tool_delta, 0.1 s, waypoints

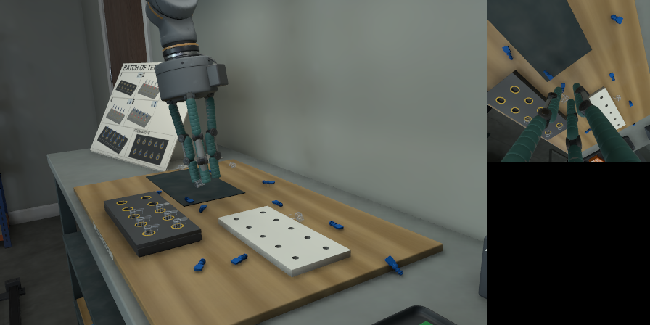R -78 203 722, 14 98 -13, 80 -3 60, 27. Base. Camera 278, -1 25 97, 100 4 0

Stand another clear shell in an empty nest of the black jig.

R513470494509477406498
